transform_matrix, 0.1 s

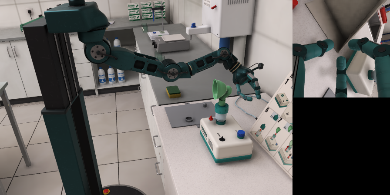R 744 45 121, 33 -83 -46, -72 -53 44, 30, tips 0 -24 152, 20 11 152, -20 12 152. Base. Camera 418 -1030 682, -13 88 -46, 99 11 -7
matrix: 0.610 -0.721 0.331 0.744 -0.181 -0.533 -0.827 0.045 0.772 0.444 -0.455 0.121; gripper: 0.030; thumb: 0.000 -0.024 0.152; index: 0.020 0.011 0.152; middle: -0.020 0.012 0.152
base: 0.000 0.000 0.000

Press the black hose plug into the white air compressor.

matrix: 0.610 -0.720 0.331 0.744 -0.181 -0.533 -0.827 0.045 0.772 0.444 -0.456 0.101; index: 0.020 0.012 0.153; middle: -0.020 0.011 0.153
